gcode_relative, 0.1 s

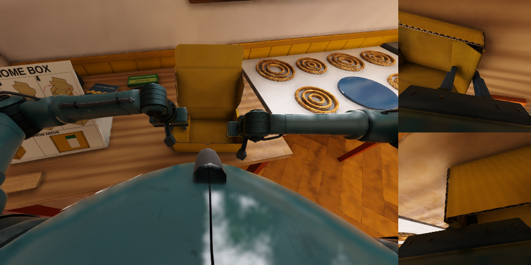R 441 -129 22, 50 1 -87, -3 100 0, 9. L 426 98 64, 35 -12 -93, 1 99 -12, 38. Base. Head 3 55. Camera 100 3 489, 58 3 -81, 5 -100 0

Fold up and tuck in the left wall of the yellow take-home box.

T1 G91 G1 X0.0 Y0.0 Z0.0 A0.0 B0.0 C0.0 S0.1
T2 G91 G1 X3.5 Y0.8 Z-9.3 A1.2 B-2.8 C0.6 S34.8
